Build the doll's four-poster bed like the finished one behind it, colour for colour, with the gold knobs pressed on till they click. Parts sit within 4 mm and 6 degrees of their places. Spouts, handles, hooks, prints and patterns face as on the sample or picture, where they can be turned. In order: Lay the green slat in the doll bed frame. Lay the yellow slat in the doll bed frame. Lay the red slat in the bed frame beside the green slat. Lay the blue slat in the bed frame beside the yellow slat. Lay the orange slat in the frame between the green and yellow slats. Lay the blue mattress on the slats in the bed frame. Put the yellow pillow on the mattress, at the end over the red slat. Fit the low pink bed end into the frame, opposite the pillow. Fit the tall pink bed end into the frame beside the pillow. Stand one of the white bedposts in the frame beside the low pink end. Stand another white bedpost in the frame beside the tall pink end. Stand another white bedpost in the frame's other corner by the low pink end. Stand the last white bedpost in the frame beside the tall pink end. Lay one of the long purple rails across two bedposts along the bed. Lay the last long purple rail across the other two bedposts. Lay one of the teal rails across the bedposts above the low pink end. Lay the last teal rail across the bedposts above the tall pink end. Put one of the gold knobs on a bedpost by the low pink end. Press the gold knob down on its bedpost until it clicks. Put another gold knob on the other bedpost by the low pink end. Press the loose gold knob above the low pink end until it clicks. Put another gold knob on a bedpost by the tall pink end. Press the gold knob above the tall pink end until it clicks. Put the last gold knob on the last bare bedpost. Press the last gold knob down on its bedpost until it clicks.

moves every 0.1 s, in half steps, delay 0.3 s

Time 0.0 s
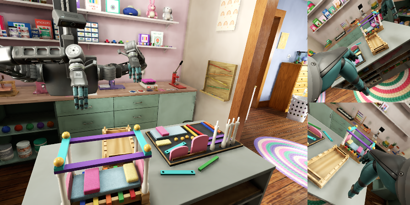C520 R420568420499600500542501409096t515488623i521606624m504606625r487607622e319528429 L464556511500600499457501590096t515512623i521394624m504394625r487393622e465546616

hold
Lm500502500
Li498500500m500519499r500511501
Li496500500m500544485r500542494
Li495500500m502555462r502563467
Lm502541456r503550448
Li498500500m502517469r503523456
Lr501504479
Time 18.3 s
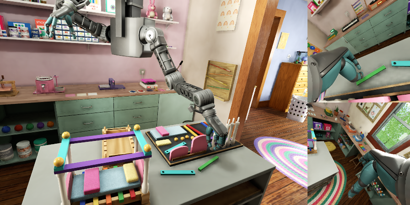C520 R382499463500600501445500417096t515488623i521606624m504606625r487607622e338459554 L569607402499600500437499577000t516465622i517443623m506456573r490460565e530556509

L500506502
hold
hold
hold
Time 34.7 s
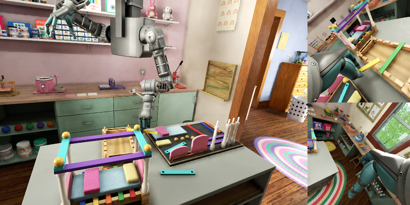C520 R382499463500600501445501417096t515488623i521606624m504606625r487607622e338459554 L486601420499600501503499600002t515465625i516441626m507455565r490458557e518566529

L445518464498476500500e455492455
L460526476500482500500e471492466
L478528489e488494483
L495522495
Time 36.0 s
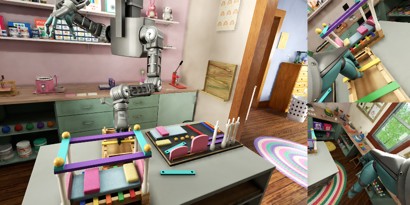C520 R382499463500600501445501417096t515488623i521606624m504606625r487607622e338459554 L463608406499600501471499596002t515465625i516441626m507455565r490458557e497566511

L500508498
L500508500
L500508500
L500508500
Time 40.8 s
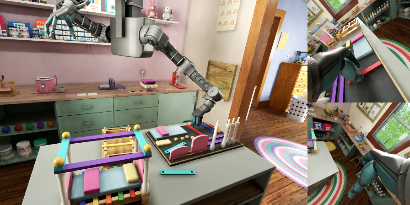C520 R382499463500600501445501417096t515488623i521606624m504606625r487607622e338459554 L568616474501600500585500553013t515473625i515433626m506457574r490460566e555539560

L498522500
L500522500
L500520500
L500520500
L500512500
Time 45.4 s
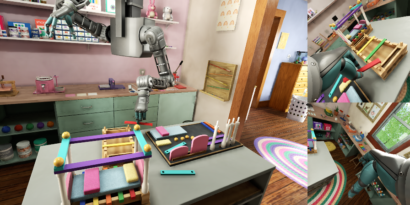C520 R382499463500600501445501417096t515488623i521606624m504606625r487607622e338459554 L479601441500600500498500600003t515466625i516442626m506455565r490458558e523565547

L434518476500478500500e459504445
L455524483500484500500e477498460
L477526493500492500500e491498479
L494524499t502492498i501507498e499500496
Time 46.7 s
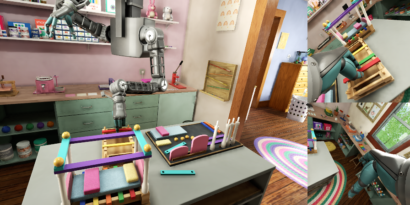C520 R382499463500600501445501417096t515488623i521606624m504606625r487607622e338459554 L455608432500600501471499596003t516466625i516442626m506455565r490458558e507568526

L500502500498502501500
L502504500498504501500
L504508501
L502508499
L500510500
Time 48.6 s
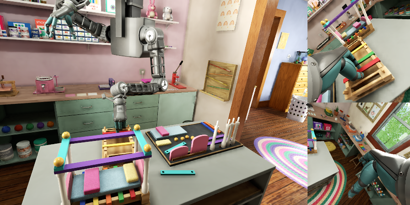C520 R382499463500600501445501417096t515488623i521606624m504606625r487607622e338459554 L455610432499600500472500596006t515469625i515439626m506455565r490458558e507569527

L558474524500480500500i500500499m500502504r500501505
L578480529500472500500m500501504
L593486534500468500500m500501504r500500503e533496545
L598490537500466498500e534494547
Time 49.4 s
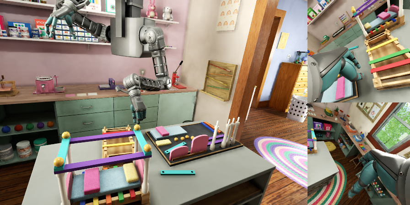C520 R383499463500600501445501417096t515488623i521606624m504606625r487607622e338459554 L481600441499600499444500583008t515470625i516436625m506458572r490460566e516568538

L600498538500464498500e534482539
L598500539502464500500e523484542
L598502539500466500500e537476535
L600502538500466498500e536476531
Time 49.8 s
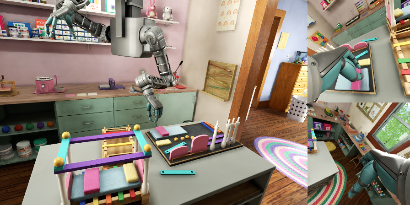C520 R383499463500600501445501417096t515488623i521606624m504606625r487607622e338459554 L503599450499600499424500565009t515470625i516436625m507457574r490460566e524565548

L600502538500464498500e521480532
L598506537502464500500e530476528
L598508537502466499500e529476525
L600506536500466498500e512486526
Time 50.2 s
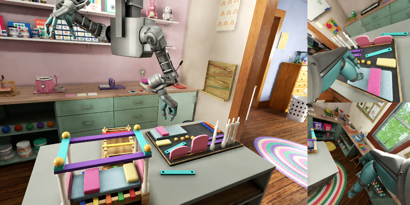C520 R383499463500600501445501417096t515488623i521606624m504606625r487607622e338459554 L525599459499600499410500543009t515470625i516436625m507457574r490460566e531560556

L598510539500466500500e517482523
L598512539500466498500e527476517
L600510538500464498500e518482512
L598512537502464500500e504494507
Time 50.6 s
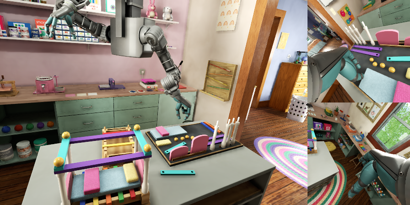C520 R382499463500600501445501417096t515488623i521606624m504606625r487607622e338459554 L546601467499600499402499517009t515470625i516436625m507457574r490460566e535556562

L598514537502466499500e499498504
L598516537500466498500e500500498
L592518536500468498500e503500495
L585522532500470498500e505502489
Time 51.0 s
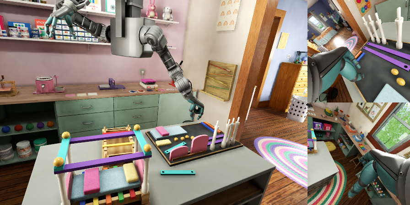C520 R382499463500600501445501417096t515488623i521606624m504606625r487607622e338459554 L568604476499600500400499491009t515470625i516436625m507457574r490460566e539552565

L566528524500476498500
L543534518500484500500
L520530509
L506524501
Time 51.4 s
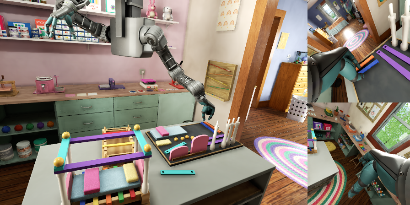C520 R383499463500600501445501417096t515488623i521606624m504606625r487607622e338459554 L588608484500600500405500467009t515470625i516436625m507457574r490460566e539552564

L500514498
L500506500
hold
hold
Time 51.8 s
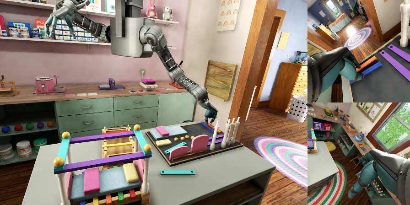C520 R382499463500600501445501417096t515488623i521606624m504606625r487607622e338459554 L592614485499600500407499463009t515470625i516436625m507457574r490460566e539553562

hold
L500510500
L500520502498500500500
L500522502
L500522502
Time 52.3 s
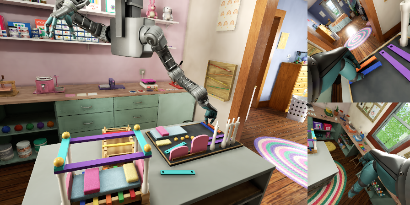C520 R382499463500600501445501417096t515488623i521606624m504606625r487607622e338459554 L592615485500600500407500463009t515470625i516436625m507457574r490460566e538554562

L500520498
L500518498
L497510497
L492502498
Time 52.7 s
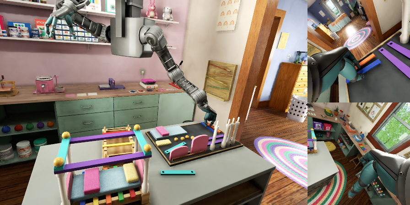C520 R382499463500600501445501417096t515488623i521606624m504606625r487607622e338459554 L592620486500600499407499463009t515470625i516436625m507457574r490460566e537554562

L496502499
L504506501
L504508501
L502508500
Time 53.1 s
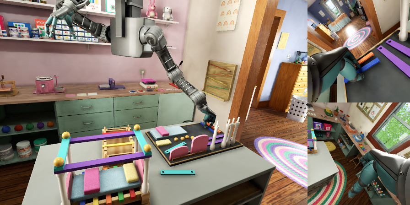C520 R382499463500600501445501417096t515488623i521606624m504606625r487607622e338459554 L591622485500600499407499463009t515470625i516436625m507457574r490460566e536555561

hold
L500502500
hold
Lt500499500
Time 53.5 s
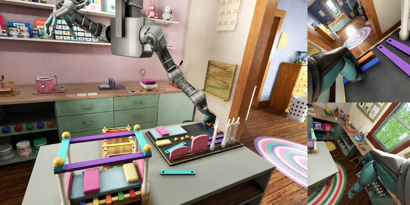C520 R382499463500600501445501417096t515488623i521606624m504606625r487607622e338459554 L591623485500600499407499463009t515470625i515437625m507457574r490460566e536555561

Lt500494500i500504500
hold
Lt500494500i500504500
L500502502t500494499i500504500
Lt500497499i500501500
Lt501493498i501505498m500500499r500500499
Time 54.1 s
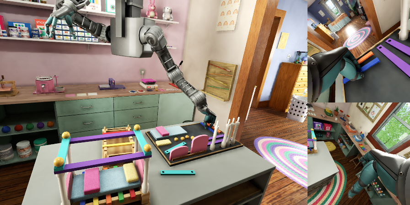C520 R382499463500600501445501417096t515488623i521606624m504606625r487607622e338459554 L591623485500600499407499463004t515467625i515439625m507457574r490460566e536555561

Lt501492497i501507497m500500497r500500497
Lt501491498
Li501507498m500500497r500500497
Lm500500497r500500497
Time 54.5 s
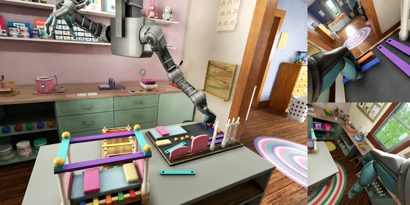C520 R382499463500600501445501417096t515488623i521606624m504606625r487607622e338459554 L591623485500600499407499463002t515466625i516440625m507457574r490460566e536555561

Lm500500497
Lm500500497r500500497
L500500500
Lm500500497r500499498
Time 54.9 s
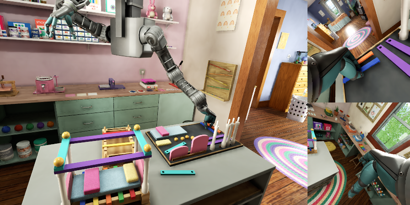C520 R382499463500600501445501417096t515488623i521606624m504606625r487607622e338459554 L591623485500600499407499463002t515465625i516440625m507456570r490459561e536555561

hold
L500496500
L500482500m500499498r499499499e509492506
L498468500
L486460490500506500500
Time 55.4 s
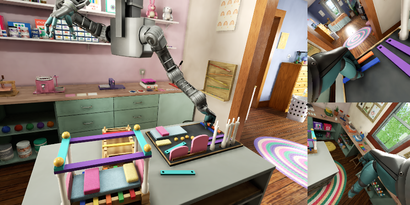C520 R382499463500600501445501417096t515488623i521606624m504606625r487607622e338459554 L591623485500600499407499463002t515465625i516440625m507456566r490459559e536555561

L464462477500512500500
L443466462500520500500
L428470450500528500500e505498495
L417476441500532500500e507500487
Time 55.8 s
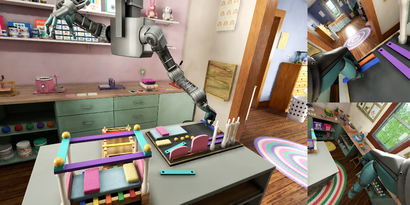C520 R383499463500600501445501417096t515488623i521606624m504606625r487607622e338459554 L590617484500600499406499465002t515465625i516440625m507455564r489458558e538554562

L411480440500534500500e505502481
L408480437500534500500e504504474
L410480438502534500500e505506468
L412482438501534502500e505508462
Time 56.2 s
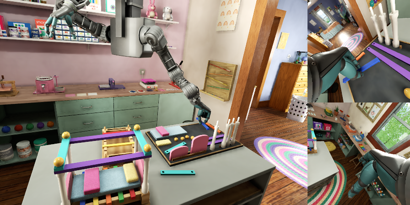C520 R382499463500600501445501417096t515488623i521606624m504606625r487607622e338459554 L575610474500600499401500483002t515465625i516440625m507455564r489458558e538554561

L411484440500534502500e503506460
L409484440500534502500e502506455
L410486438500534500500e500506449
L410488436500534500500e497508444
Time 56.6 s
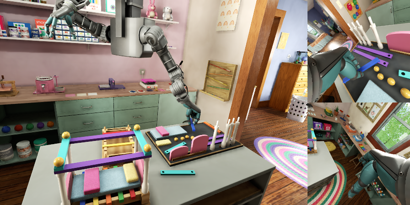C520 R382499463500600501445501417096t515488623i521606624m504606625r487607622e338459554 L555606460500600500400500509002t515465625i516440625m507455564r489458558e539555554

L410488438500534502500e495506441
L410490438500534502500e491506440
L410492438500534500500e486506437
L410494438500534500500e482504436
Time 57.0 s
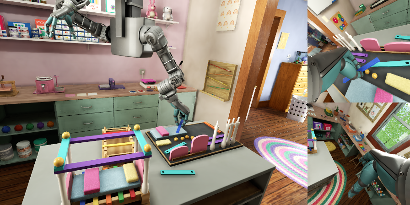C520 R382499463500600501445501417096t515488623i521606624m504606625r487607622e338459554 L536603447500600500406500534002t515465625i516440625m507455564r489458558e539557543

L410494438500534502500e480502438
L410496438500534502500e476502437
L410496438500534502500e472502436
L410498438500534502500e465500438
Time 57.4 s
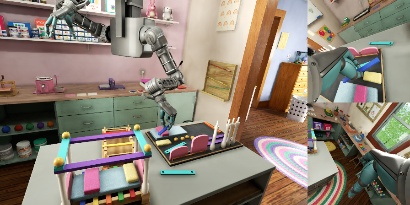C520 R382499463500600501445501417096t515488623i521606624m504606625r487607622e338459554 L516601433500600500418500557002t515465625i516440625m507455564r489458558e536558529

L410498438500534500500e461496439
L410500438500534500500e457494440
L410502436500534502500e454494442
L414506439500532502500
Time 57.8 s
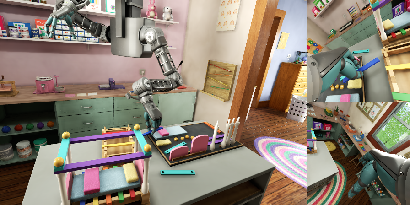C520 R382499463500600501445501417096t515488623i521606624m504606625r487607622e338459554 L496600419500600500435500576002t515465625i516440625m507455564r489458558e530558515

L419510444500530502500t500493498
L434518456500526502500
L454524469498518501500
L477528486498510501500
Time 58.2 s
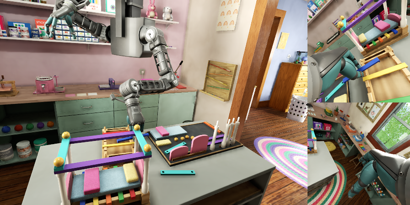C520 R382499463500600501445501417096t515488623i521606624m504606625r487607622e338459554 L477601405500600501457499590002t515465625i516440625m507455564r489458558e520557502

L493526496
L500518500500500500500
hold
hold
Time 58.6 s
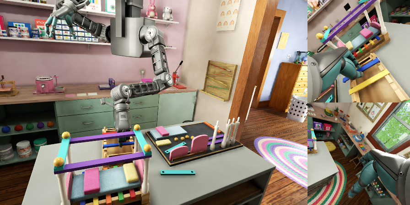C520 R382499463500600501445500417096t515488623i521606624m504606625r487607622e338459554 L466605397500600500470500595002t515465625i516440625m507455564r489458558e512556496

hold
hold
hold
L500502500
L500504500501498502500
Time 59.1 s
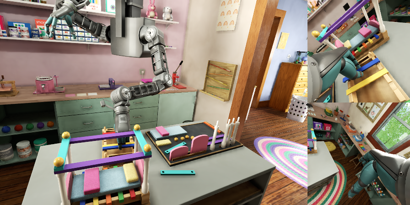C520 R382499463500600501445501417096t515488623i521606624m504606625r487607622e338459554 L466608397500600500470500595002t515465625i516440625m507455564r489458558e511556497

L500506500
L500506500
L500508500
L500510500
L500508500
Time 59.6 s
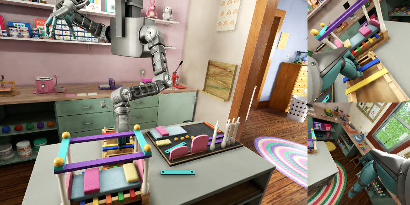C520 R382499463500600501445501417096t515488623i521606624m504606625r487607622e338459554 L466609397498600501469499595002t515465625i516440625m507455564r489458558e511556497

L500508500
L500508500
hold
hold
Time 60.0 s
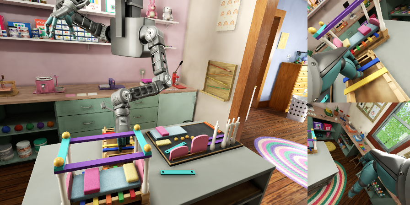C520 R382499463500600501445501417096t515488623i521606624m504606625r487607622e338459554 L466610397498600501469499595002t515465625i516440625m507455564r489458558e511556497

hold
Lt500496499i500504499
Lt500501500i500501500
L500498500t500502500i500498500
L500496500t500504500i500496500
L500482500t500507500i499494500m500500502r500501502
L503466503t500502500i499498500m500502503r500501504
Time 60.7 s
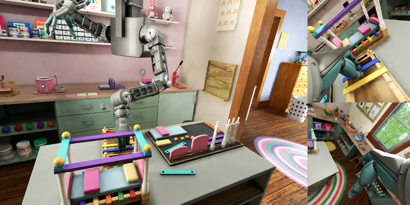C520 R382499463500600501445501417096t515488623i521606624m504606625r487607622e338459554 L466611397498600501469499595004t515466625i515439626m507455564r489458558e511557497

L516462510500494500500t501501500i500501500m500502504r500501505
L532468522500488500500m500500503r501501505
L553476537500480500500m500500503r501501504e544502525
L571482548502474500500
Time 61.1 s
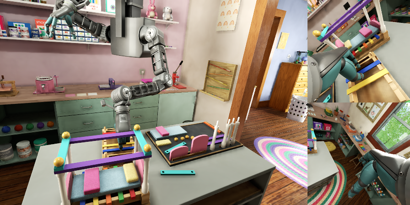C520 R382499463500600501445501417096t515488623i521606624m504606625r487607622e338459554 L466606398499600500469499595010t515471625i515435626m507457566r489459561e512556497

L583488557502470500500m499500502
L589492560500468500500m499500502r500500501
L590496562500468498500m500500502
L591496560500468498500m500500502
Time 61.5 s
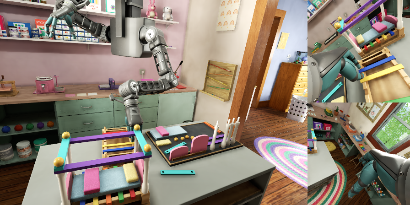C520 R383499463500600501445501417096t515488623i521606624m504606625r487607622e338459554 L479601406498600501454499589008t515470625i515437625m507457570r490460565e520557502

L589496560502468499500m500500502
L588498562502466499500m500500502e538496558
L589498560500466498500e535494560
L591500560500468498500m500499502e528494562
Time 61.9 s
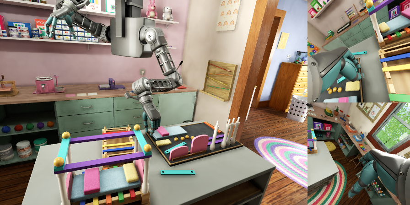C520 R382499463500600501445501417096t515488623i521606624m504606625r487607622e338459554 L499600420498600500434499575008t515470625i515437626m506457572r490460566e531558515

L589502560500468500500m500499501e522496563
L588502562500466500500e518496562
L590502562500466498500e512494560
L591504560502468499500e509492558
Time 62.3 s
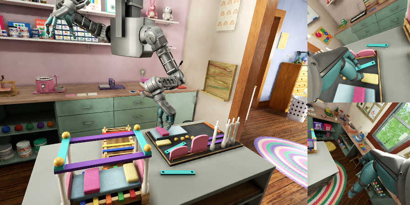C520 R382499463500600501445501417096t515488623i521606624m504606625r487607622e338459554 L518600434498600500417499556009t515470625i515437625m506457574r490460566e538557529

L589508560502468499500e506492555
L589508560500468498500e504492554
L589508560500468498500e500492551
L589508560500468500500e499494547
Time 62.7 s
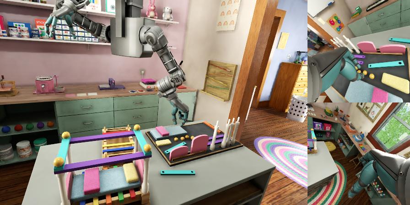C520 R382499463500600501445501417096t515488623i521606624m504606625r487607622e338459554 L538600447498600500406498534009t515470625i515437625m507456574r490460566e541556543

L589510560500468500500e498494543
L591512560500468498500e496494536
L589512560500468498500e495492530
L589512560500466498500e496494526
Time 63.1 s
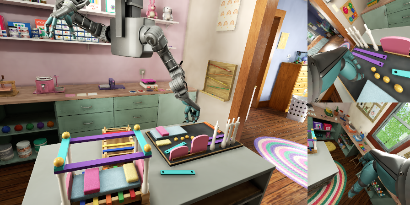C520 R382499463500600501445501417096t515488623i521606624m504606625r487607622e338459554 L558602461498600499400498510009t515470625i515437625m507456574r490460566e541554554

L589514560500466498500e497496520
L589516558500468500500e499496514
L585518557500470500500e500496510
L578522551500472498500e501498504
